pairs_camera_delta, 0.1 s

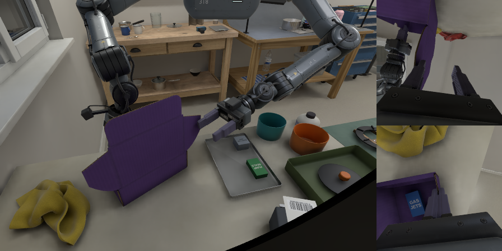R -241 86 653, -28 88 37, -63 -46 63, 2. L 60 12 585, -80 51 -31, 57 49 -66, 59. Camera 533, -1 -80 -60

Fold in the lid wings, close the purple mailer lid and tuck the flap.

R: position x=+0 y=+0 z=+0 rotation rx=+0.1 ry=+0.0 rz=+0.0 grip=-2 | L: position x=-19 y=-9 z=+12 rotation rx=+0.1 ry=-0.1 rz=+0.0
